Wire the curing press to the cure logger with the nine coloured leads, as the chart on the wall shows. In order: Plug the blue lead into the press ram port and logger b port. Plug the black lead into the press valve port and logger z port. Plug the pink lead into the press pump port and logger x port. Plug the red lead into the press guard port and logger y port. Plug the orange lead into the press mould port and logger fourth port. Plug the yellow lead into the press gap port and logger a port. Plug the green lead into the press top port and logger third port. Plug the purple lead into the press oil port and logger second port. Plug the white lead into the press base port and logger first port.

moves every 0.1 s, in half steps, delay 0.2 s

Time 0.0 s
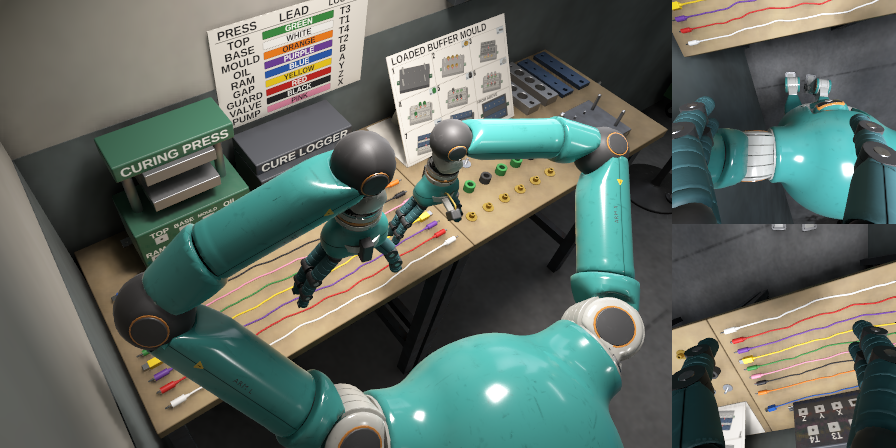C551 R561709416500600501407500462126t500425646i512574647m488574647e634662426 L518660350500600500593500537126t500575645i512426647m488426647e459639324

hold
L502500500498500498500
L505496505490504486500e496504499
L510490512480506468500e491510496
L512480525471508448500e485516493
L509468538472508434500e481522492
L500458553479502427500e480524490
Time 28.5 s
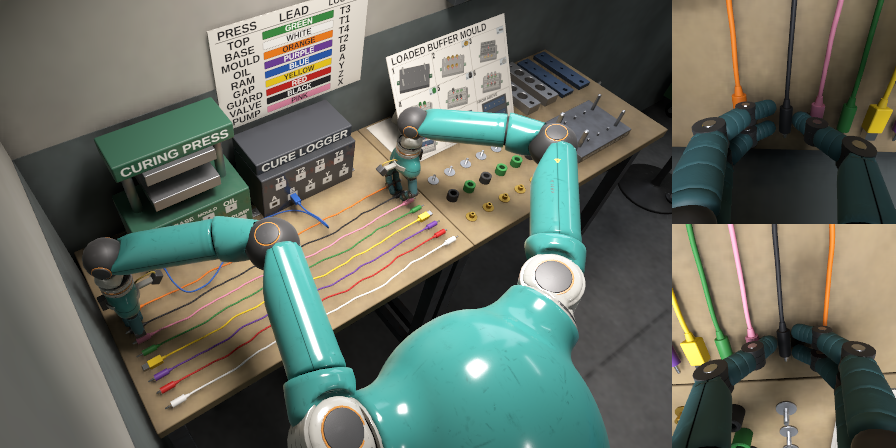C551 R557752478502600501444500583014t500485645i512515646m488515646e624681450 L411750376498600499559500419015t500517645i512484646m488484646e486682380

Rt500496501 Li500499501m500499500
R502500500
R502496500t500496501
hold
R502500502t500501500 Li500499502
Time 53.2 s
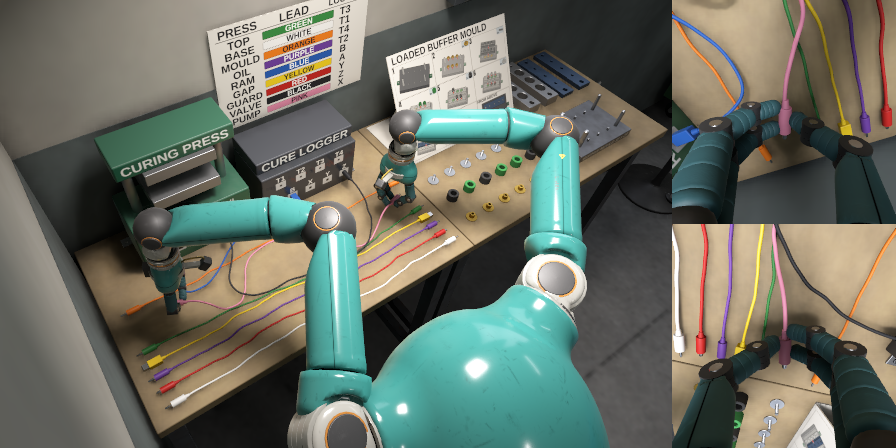C551 R549739460502600502416500554005t500489645i512510647m488512647e622675449 L434737385497600500516500401006t500513644i512489646m488490646e511673383

R455498502502464502500e459496502 L533500551500532500500
R457500502500462502500 L533500549500532500500
R457500502500462500500 L533500549502532500500
R459500502500464500500 L533500549502532500500
R457500500500464500500 L533500549502534500500
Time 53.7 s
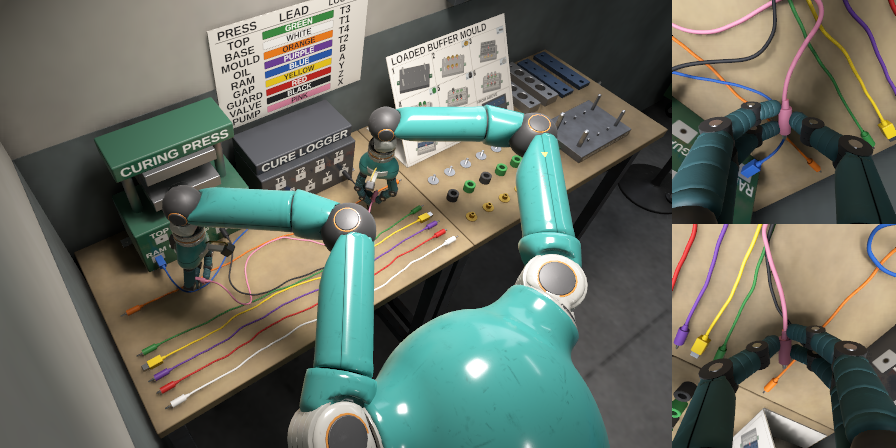C551 R537738460500600503403500522005t500489645i512510647m488512647e611675451 L444736399496600501485501401006t500513644i512489646m488490646e519674383

R459500500500464500500 L533500549500534500500e519500497
R459500500502462502500 L533500549500532500500e515496497
R457500502502462502500 L531498549502532500500
R457500502500464500500 L533500549502532500500
R457498502500464500500 L533500549502532502500
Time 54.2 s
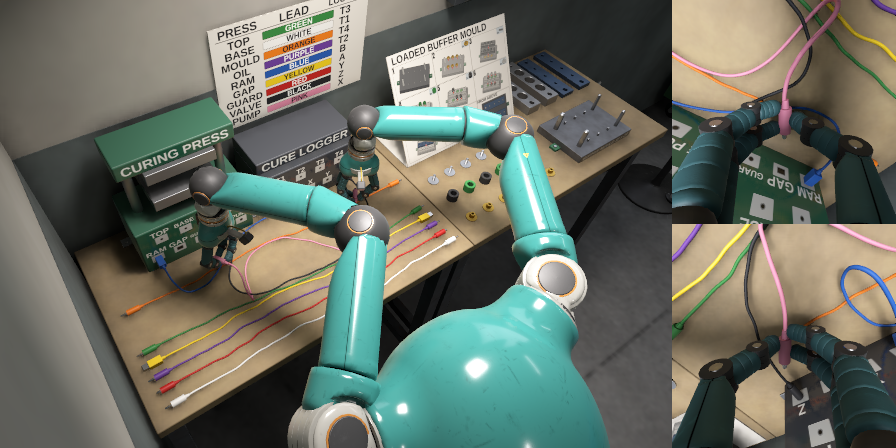C551 R526738461500600503401500488005t500489645i512510647m488512647e600678451 L453736412496600503456501410006t500513644i512489646m488490646e524674383

R457500502500462500500e459498490 L533502549502532502500
R457500500500462502500 L533500551502532500500
R457502502502466502500 L531502551500532500500
R458506506502468500500 L525506548500530500500
R463516511500472500500 L512518541500524500500
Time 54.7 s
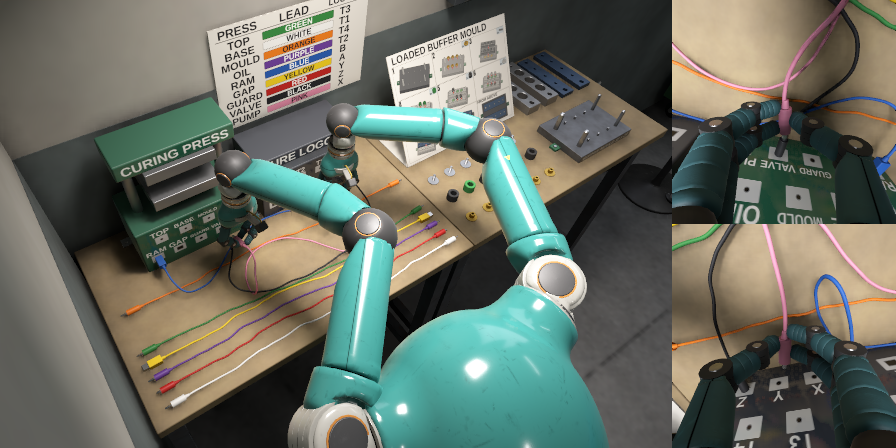C551 R513738461498600502412500452005t500489645i512510646m488512647e587679448 L462736427495600506429501429006t500513644i512489646m488490646e527676383

R468524516500476500500 L499528535502518500500
R476530520500482502500 L491530527502512500500
R484528517500488502500 L490524519502508500500
R494516511 L494512509
L498504502
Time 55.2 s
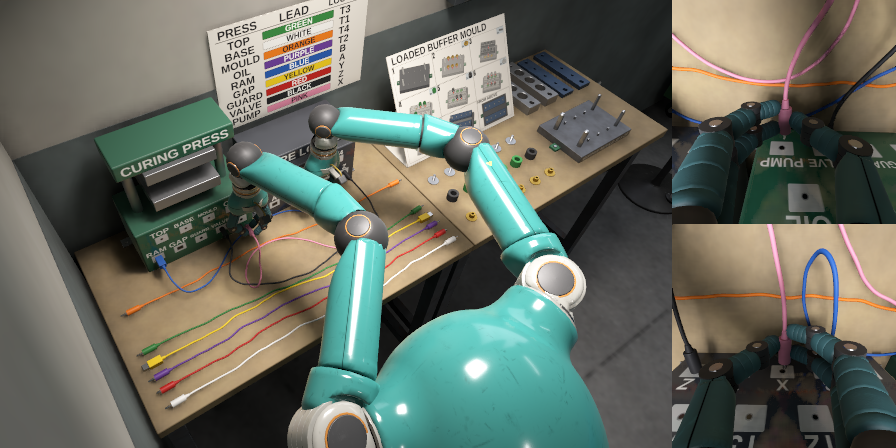C551 R505743465498600502424500435005t500489645i512510646m488512647e579683446 L464741436496600506418500443006t500513644i512489646m488490646e524680384

R500500500
hold
L498500502
R500502502500506498500 L495498507498500500500
R499502504500510498500 L492496511
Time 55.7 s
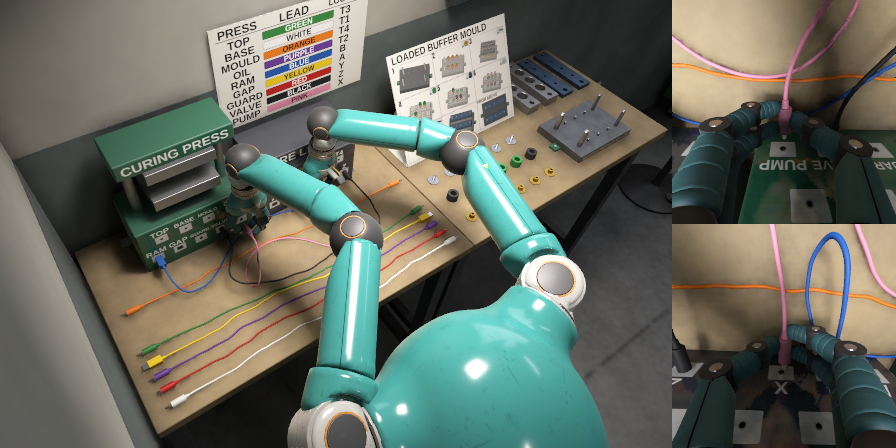C551 R504745466497600502426499433005t500489645i512510646m488512647e578685446 L463743437496600507417500444006t500513644i512489646m488490646e522681384

R497502506500508498500 L492498511
R497500506 L494500511
R497500506 L494500511
R497498507 L492498511
R495500507 L491498513
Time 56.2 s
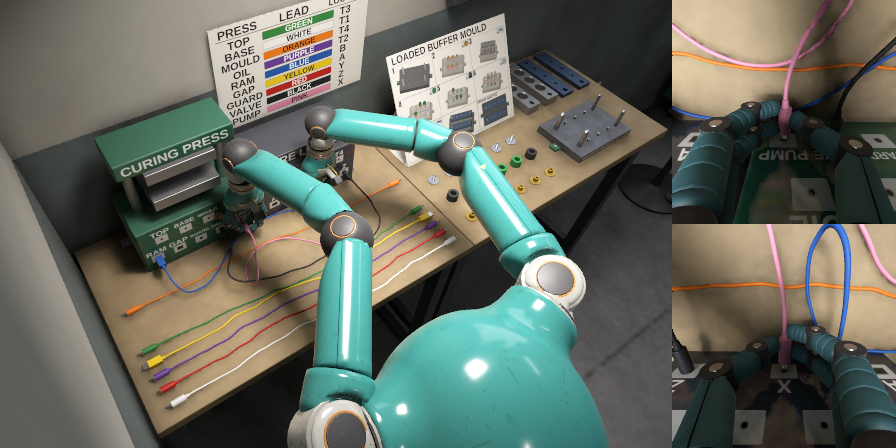C551 R504745467499600502422501437005t500489645i512510646m488512647e576685446 L462742440496600506417500444006t500513644i512489646m488490646e518681385

R495502507 L489498514
R495502505
hold
L492500509
hold
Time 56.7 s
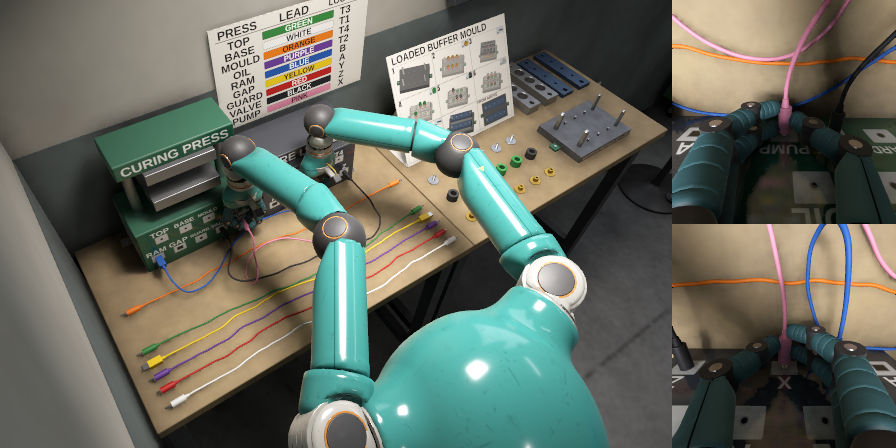C551 R503745468499600502423501437005t500489645i512510647m488512647e575686445 L461742441496600505417500444006t500513644i512489646m488489646e515682385

Lt500484493i500513495m500513494
R494500509 L495500503t500494498i500504498m500505498
R491498513 L498500500t500501500i500499500m500499500
R491498515 L500500500t500502500i500498500m500498500
R489498516502500502500 L500500500500502500500t500502500i500498500m500498500
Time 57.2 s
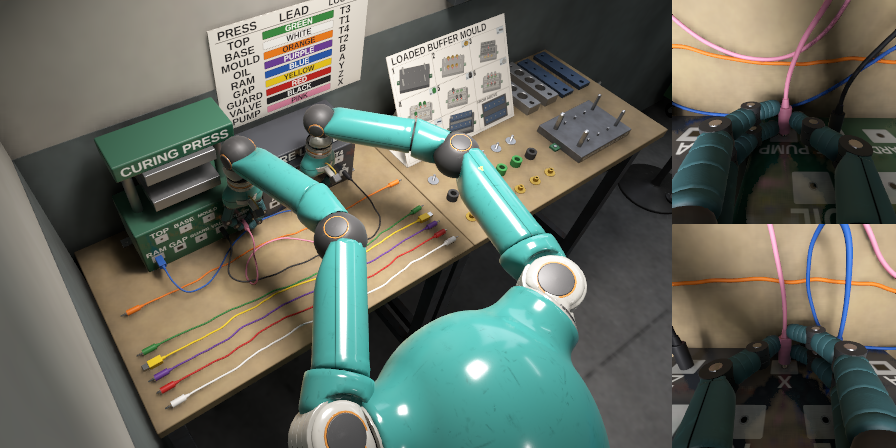C551 R503745468499600502423501437005t500489645i512510647m488512647e574686445 L461742441496600506417500444008t500513645i512488646m488489647e515682385

R488498518 L500502498500506500500e500488498
R486498520 L503504496500508500500e506490499
L503504494500510500500
L505508493498510500500i500498500m500498500
hold
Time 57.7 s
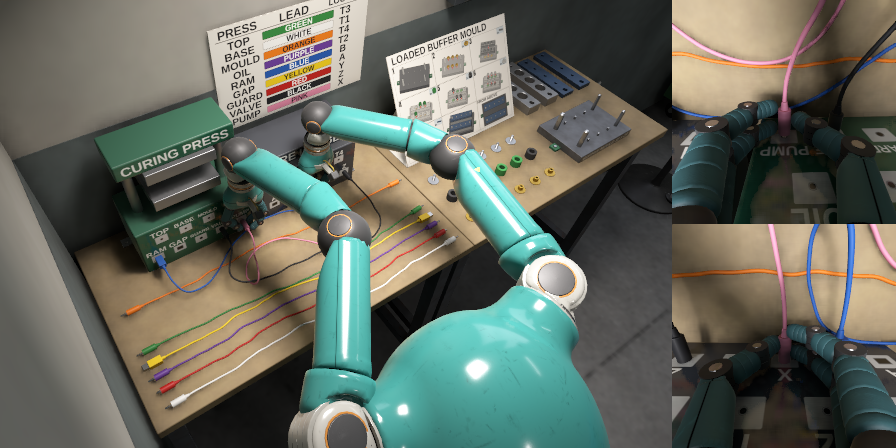C551 R502745470500600501423501437005t500489645i512510646m488512647e572686444 L462742440496600506415500448012t500516645i512486646m488486647e517680385

Lm500498500
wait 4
L497504504
hold
L497504504
L497504504
hold
Lt500497501i500504500m500505500
Li500505500
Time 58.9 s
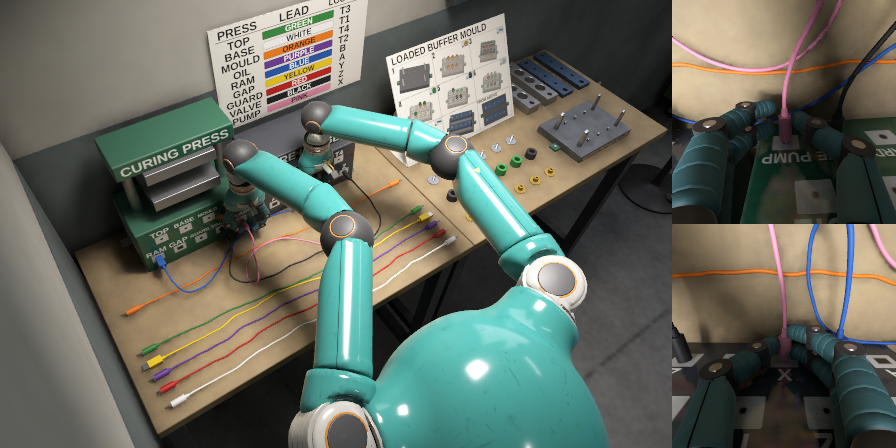C551 R502744470500600501423501437005t500489645i512510646m488512647e572686444 L462743439496600506413499451014t500516645i512484646m488484647e518680385

Lt500496500m500505500
Lt500502500i500505500m500506500
Li500505500m500501500
Lt500494498i500503499m500504498
Lt500483493i500508496m500509495
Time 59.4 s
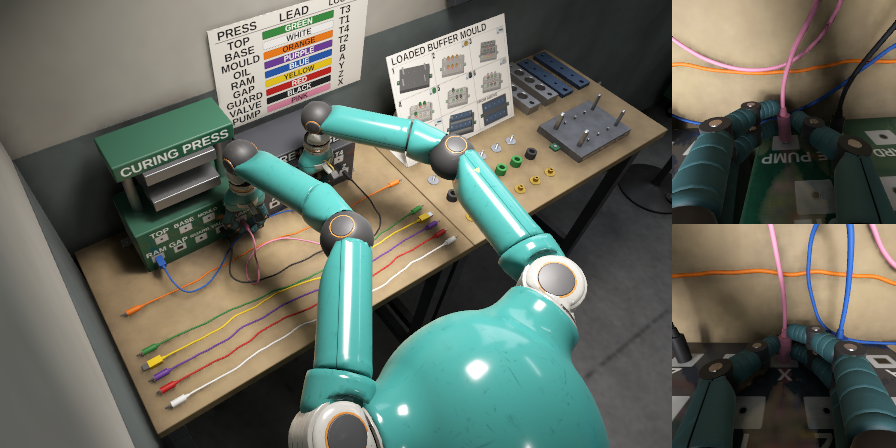C551 R502744470500600501423501437005t500489645i512510646m488512647e572686444 L462743439496600506413499451009t500515646i512489647m488489648e518680385

Lt500476489i500514493m500517492
Lt500476488i500516492m500518492
R494502509 L497500504m500518492
R497502506 L499498504
R498500502 L497498507
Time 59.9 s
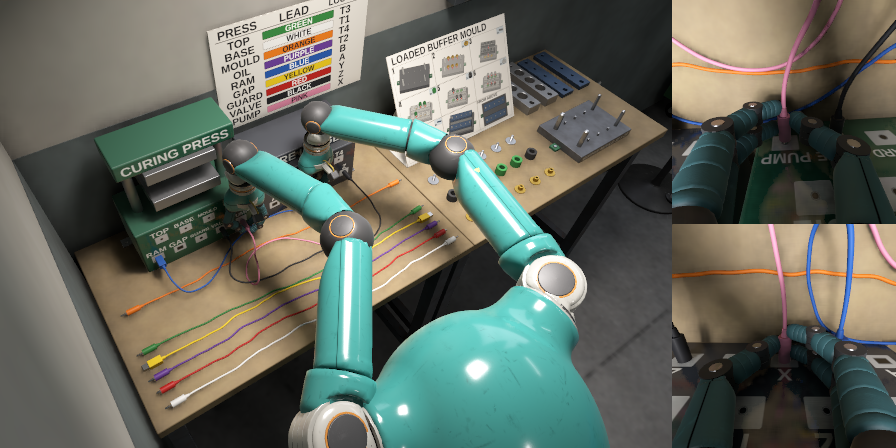C551 R502744470500600502423501437005t500489645i512510646m488512647e572686444 L462743439496600506413499451005t500512645i512491646m488489646e518681385

R500500500 L494498511
R500502498 L491500513
R500502498 L489498516
L486498518
L486496520
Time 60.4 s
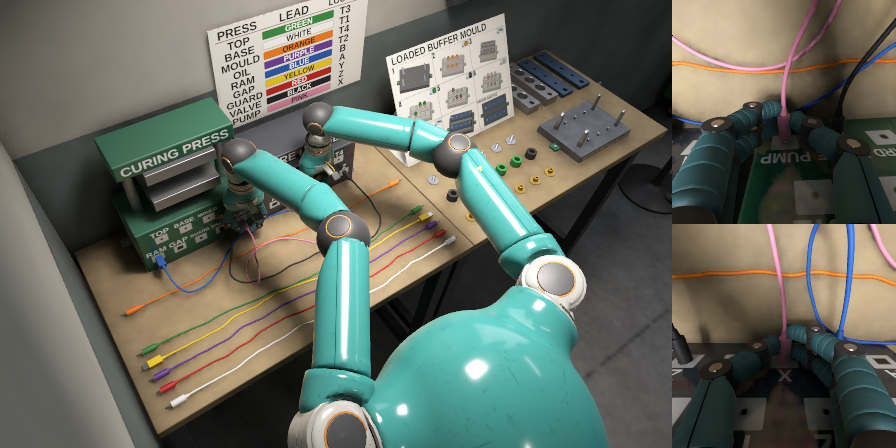C551 R502744469498600503422501437005t500489645i512510646m488512647e574686445 L462743440497600505413499451005t500512645i512490646m488489646e516681385

hold
hold
hold
Rt500520489i500484492m500483492 L494498511
R500502500t500510495i500493496m500491496 L497498507
Rt500498499i500503499m500501499 L497498506504502501500
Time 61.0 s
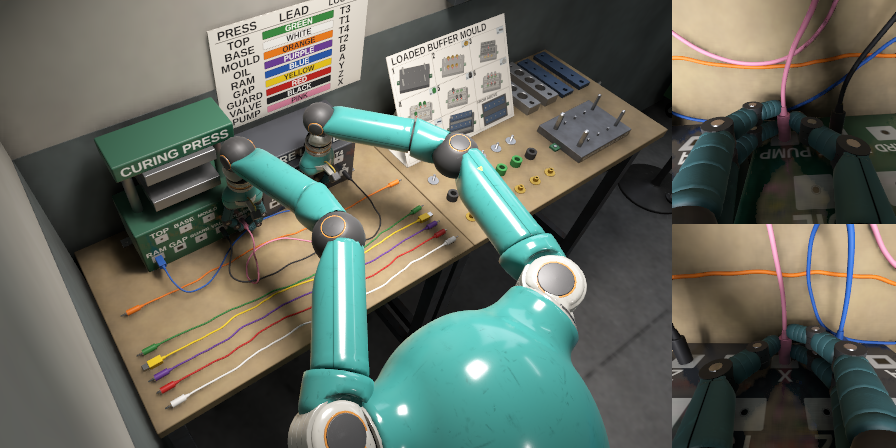C551 R502744469498600503422500437005t500489645i512510646m488512647e574686445 L461743441497600504413499451005t500512645i512490646m488489647e515681385

Rt500494501i500506501m500504500 L500498502
Rt500494501i500506501m500504500
Rt500495501i500505501m500504500 L502498502
Rt500498500i500502500m500502500
hold
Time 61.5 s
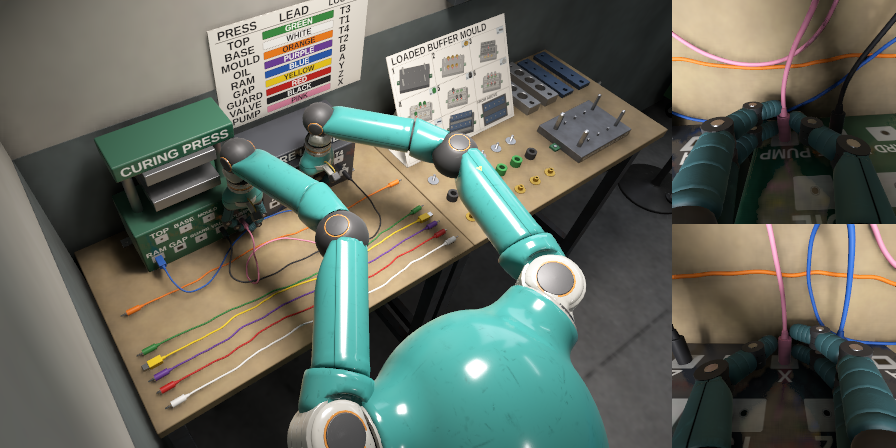C551 R502745469498600503423500437014t500484645i512515647m488515647e574686445 L461743440497600506413500451005t500512645i512490646m488489647e516681385

Rt500501500m500499500
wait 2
Lt500484492i500510495m500512494
Lt500496498i500501499m500502498
Lt500504500i500494501m500495500
Lt500505500i500493501m500495500
Lt500505500i500493500m500495500
Li500497500m500497500
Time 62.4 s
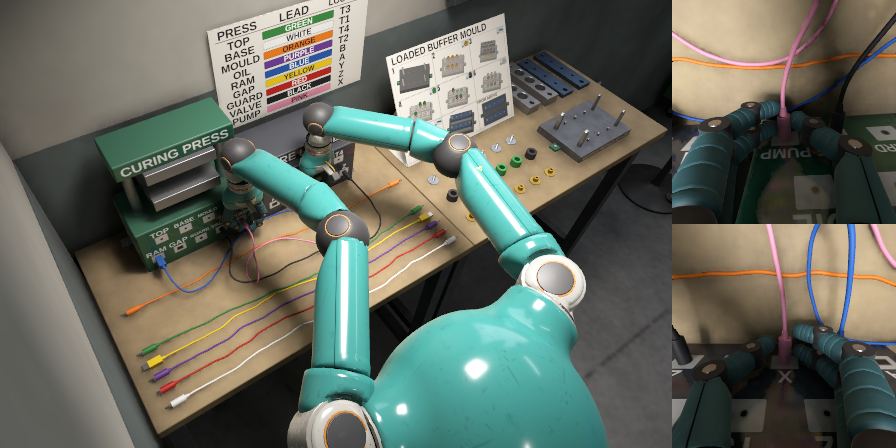C551 R502745469498600503423500437016t500483646i512516647m488516647e574686445 L461742441497600506413500451012t500516645i512486647m488486646e516681385

Lt500501500m500499500
R500496500 L500498498
R503482496 L501482496500498500500t500499500
R507466493500502500500 L502466490500496500500
R520464490500512500500e523470506 L499464473500488500500
R536472484500522500500 L497472455500478500500
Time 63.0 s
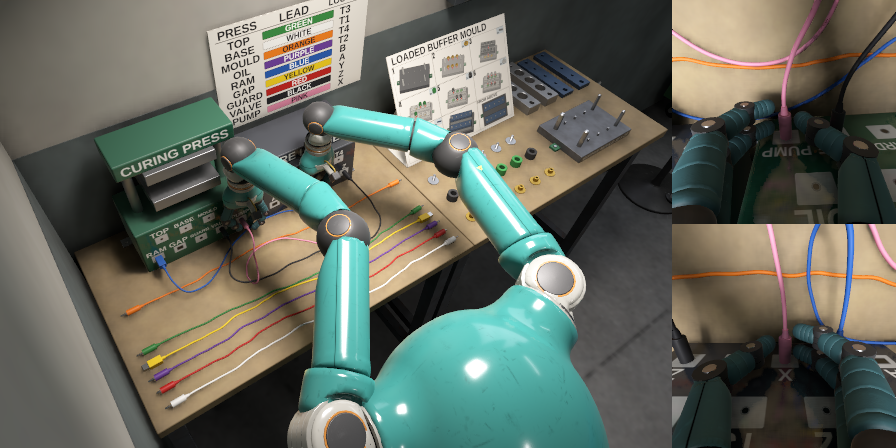C551 R503742469499600502423500437016t500483646i512516647m488516647e575684445 L461740440497600506413500451017t500518645i512483646m488483646e517679384

R548480481500530500500 L491482439500470500500
R557488480500534500500 L487490430498466500500
R560492483500536500500 L482492425498464500500
R560498483498536500500 L480496423498464500500
R562502483498536498500 L478500423498464500500
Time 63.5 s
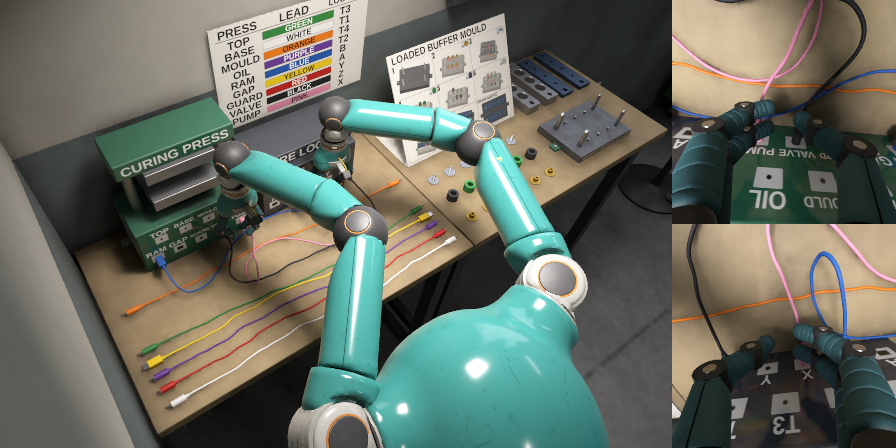C551 R514736464499600503410500457016t500483646i512516647m488516647e590678449 L459734426496600506427501431017t500517645i512483646m488484646e526674383

R564502484498536498500 L476504422498462500500
R562504485498536500500 L476504424498462500500
R562504485500536500500 L476502424498464498500e492490498
R562504485500536498500e559486499 L476502424498464498500e488488498
R561502487500536498500 L476504424498462500500e488492500
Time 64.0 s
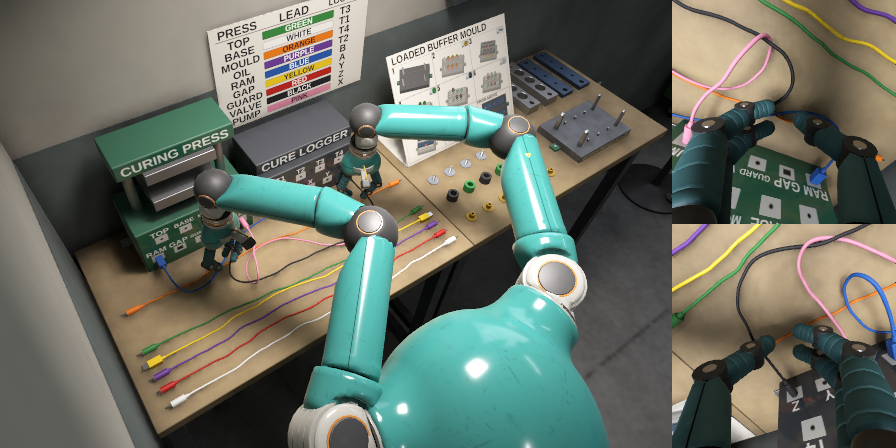C551 R529737460499600503401500486016t500483646i512516647m488516647e604677451 L454735407495600504452501412017t500517645i512483646m488484646e528673382

R560502487498536500500 L477502426498462502500e488492500
R560504485498536500500 L477504426498464500500e484494501
R562504485498536500500 L478502424498464500500
R562504485500536500500 L476504424498464500500
R562504485500536500500 L476504424498464500500
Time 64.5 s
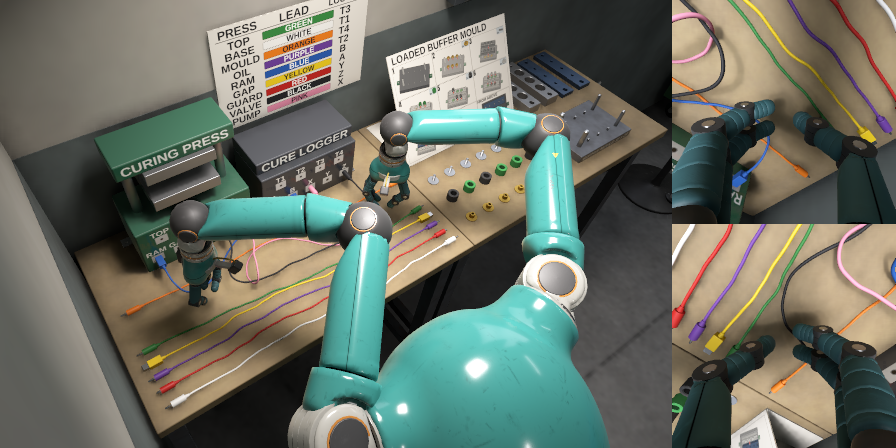C551 R546738456500600503402500520016t500483646i512516647m488516647e620675450 L447736387496600502485501401017t500517645i512483646m488484646e524671382

R562504485500536498500 L476502424500462500500
R560504485498536498500 L478502424500462500500
R560504487498534500500 L477504426498464500500e458488496
R555506488500532500500 L478508433498468500500e458490496
R549510487500530500500 L483510440498470500500e462502499
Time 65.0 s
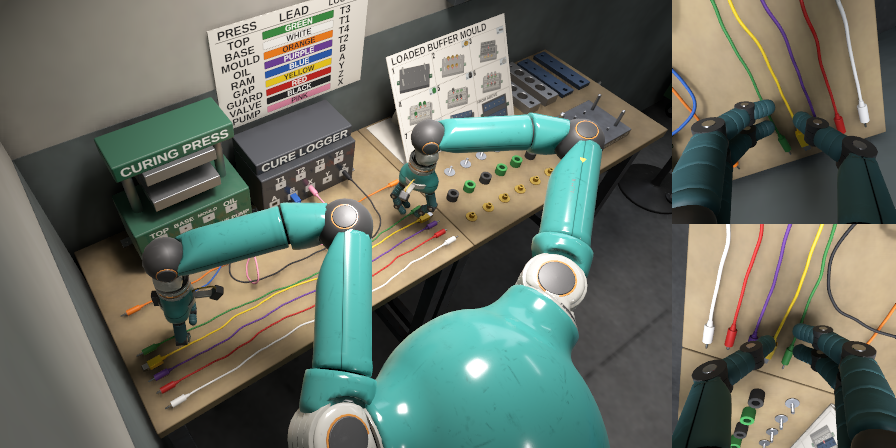C551 R562739452501600502414500551016t500483646i512516647m488516647e636674446 L441736366496600501519501402017t500517645i512483646m488484646e516670382

R543512488500528500500 L485512450498472500500e465506499
R538516491498526498500 L488514459500474500500
R534516492498522498500 L490516466500476500500
R530516492500520500500 L492516470498478500500
R523512494500518500500 L492512476498482500500
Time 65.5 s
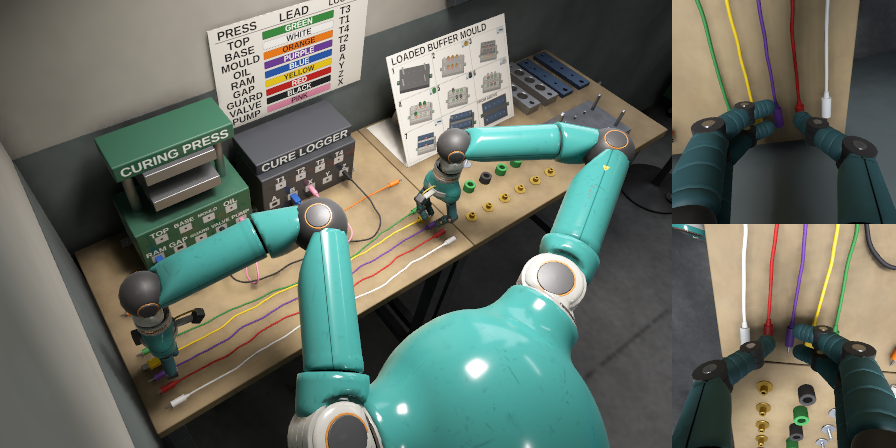C551 R575742448502600502431500572016t500483646i512516647m488516647e648674440 L436739351498600499545500411017t500517645i512483646m488484646e505669382

R519508496500514500500 L495510483500486500500
R511506498 L498506491
R502502498500502500500 L501502496500498500500
hold
L500500500
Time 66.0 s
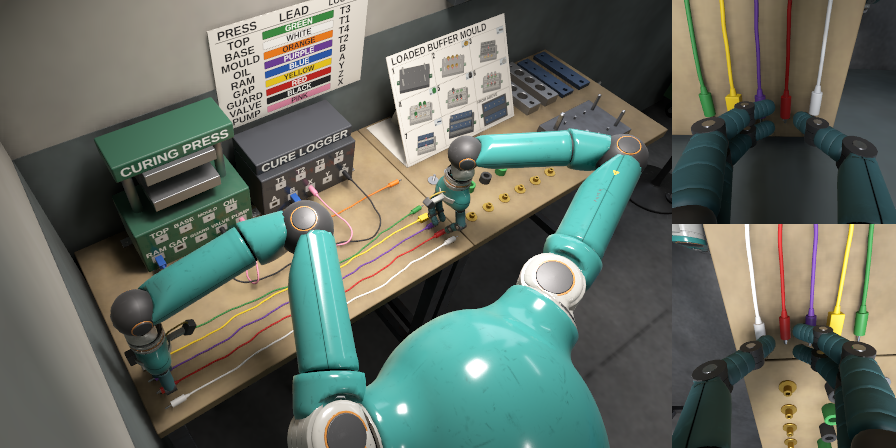C551 R581745447502600501442500581016t500483646i512516647m488516647e653675437 L435743345498600499558500418017t500517645i512483646m488484646e500671382

hold
hold
L500498500
L500498498
hold
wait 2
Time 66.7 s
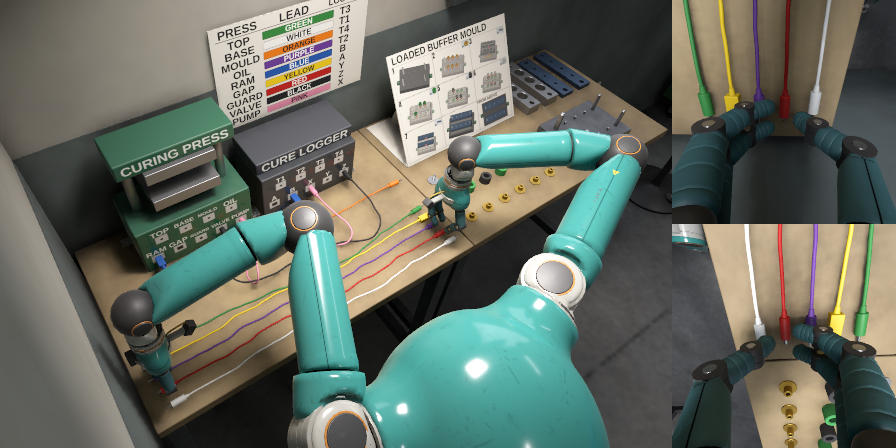C551 R581744447502600501442500581016t500483646i512516647m488516647e653675437 L435742345498600498558500418017t500517645i512483646m488484646e500671382

R500514502 L500514500500498500500
R500528502 L500528498
R500532502 L500532498
R500528500 L498526500
R500522500 L500522500502500500500
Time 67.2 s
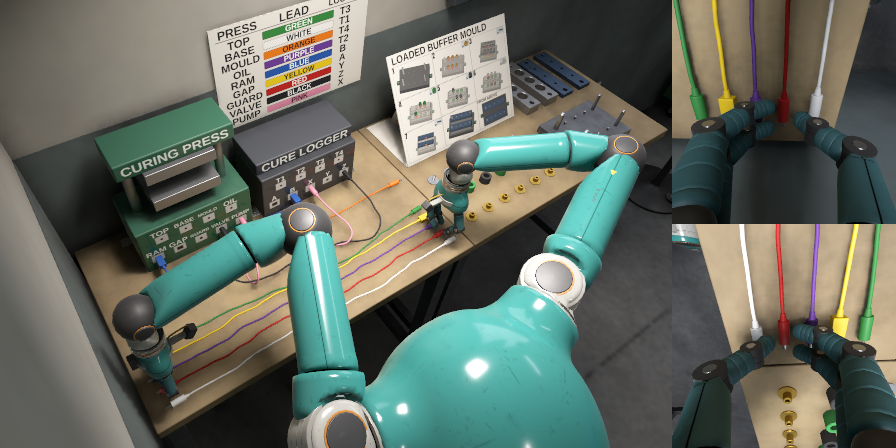C551 R581748447502600501442500581016t500483646i512516647m488516647e652675437 L435746345498600498559500419017t500517645i512483646m488484646e500673382

R500518500 L500518500
R500512500 L500510500
hold
R500506500
hold
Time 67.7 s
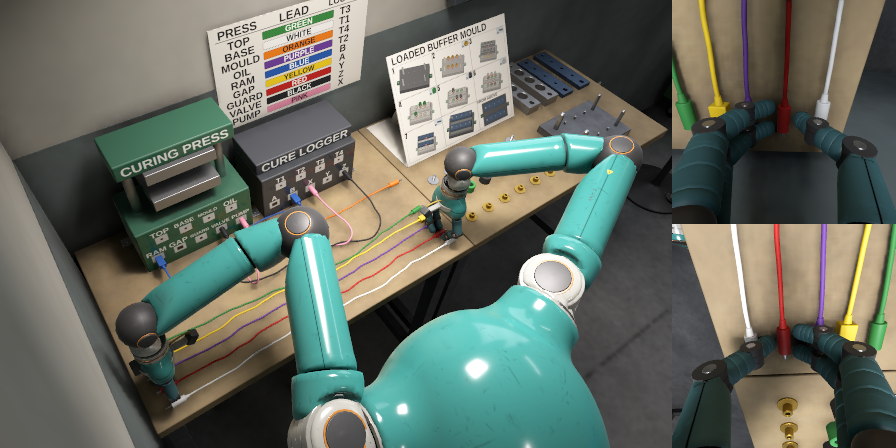C551 R581752447502600501442500581016t500483646i512516646m488516647e652677438 L435750345498600499559500419017t500517645i512484646m488484646e499676382

Rt500504500i500496500m500496500 Lt500497500i500504500m500504500
R500504500t500505500m500495500 Lt500496500
R500502500i500496500m500495500 Lt500496500i500504500m500505500
Rt500505500i500496500m500495500 Lt500496500i500505500m500505500
R498500502t500501500i500495500m500499500 L500498502t500501500m500505500
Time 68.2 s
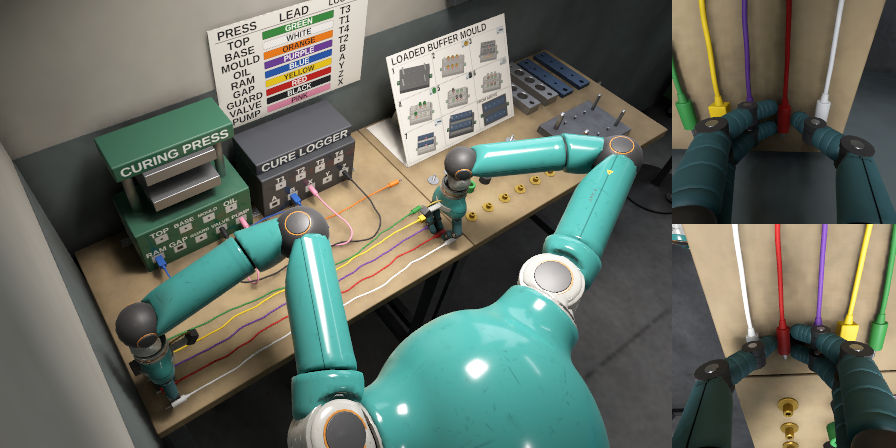C551 R581752447502600501442500581011t500485646i512514646m488513647e652677438 L435750345498600499559500419011t500515645i512486646m488486646e499676382

R496486499t500503499i500499500m500498499 L502482502t500498499i500501499m500501499
R492472500t500507496i500496498m500495497 L502468509t500493497i500503498m500504498
R481470517500494500500t500512495i500494497m500491497 L491472527500508500500t500488495i500505497m500506497e511482498
R467480536500488500500t500513494i500492496m500490496 L475484546498514500500t500487495i500507497m500508497e502492498
R458492549500484500500t500512495 L465494556498518500500i500508497
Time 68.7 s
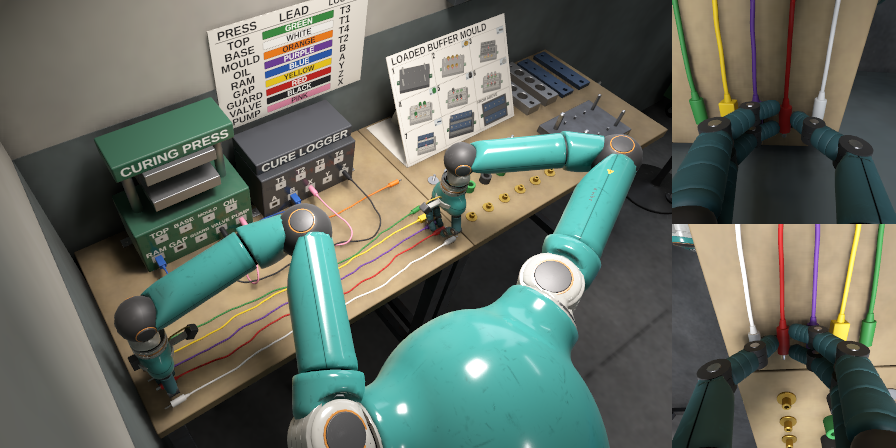C551 R580748447502600501441500581008t500487645i512512647m488511646e651676438 L435746346498600499558500419008t500514645i512488646m488489646e500674382

R462500552500484502500i500491496e457498520 L463502554500518500500t500490496
R480508539e475500512 L469510533502512500500
R497512524502496500500i500492497 L478514510500506500500
R504512509 L490510500500502500500
hold
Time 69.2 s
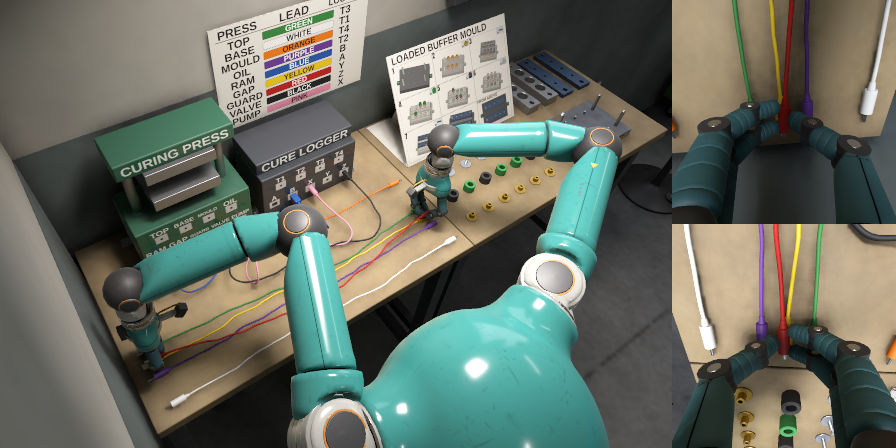C551 R572748459501600501433500574007t500488645i512512646m488511647e643676443 L427746357498600499547500412007t500512645i512488646m488489646e498675382

L500502500
R502500500
hold
hold
hold
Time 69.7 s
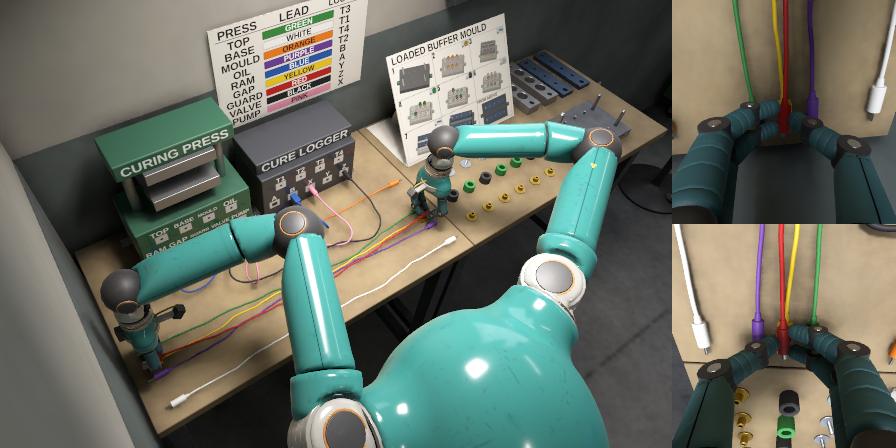C551 R572749459502600502433500574007t500488645i512512646m488511647e643677443 L426747358498600499546500411007t500512645i512488646m488489646e497676382

Rt500506498i500496498m500495498 L500500498t500495498i500504498m500504498
R498502500t500499500i500499500m500499500 Lt500501500i500501500m500501500
R496502497t500498500i500502500m500502500 L504500501t500502500i500498500m500498500
R495502495t500497500i500503500m500503500 L506502503500502502500t500503500i500497500m500497500
R495504493i500503500m500503500 L507504505499502504500
R493504493 L507506505497504504500
Rm500503500 Lm500498500
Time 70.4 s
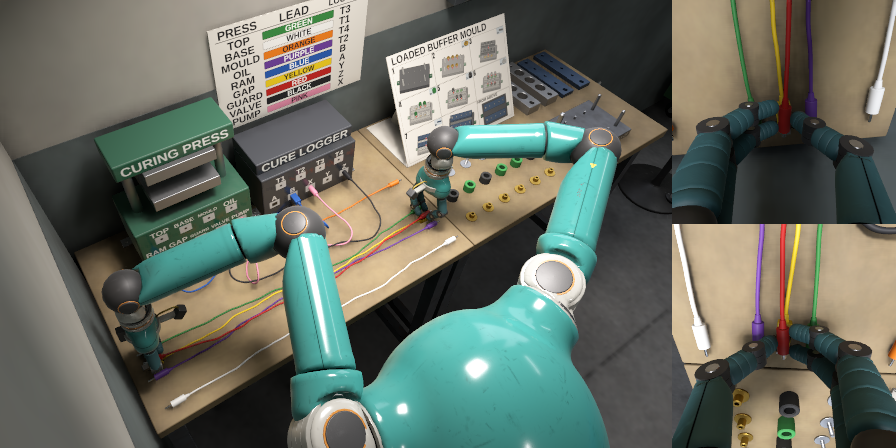C551 R572749459502600502433500574011t500485645i512514646m488513647e642677443 L426747357497600499546500411011t500515645i512487646m488487646e498676382

Rt500499500m500502500 Lt500501500i500499500
L500500500
Ri500501500
hold
hold
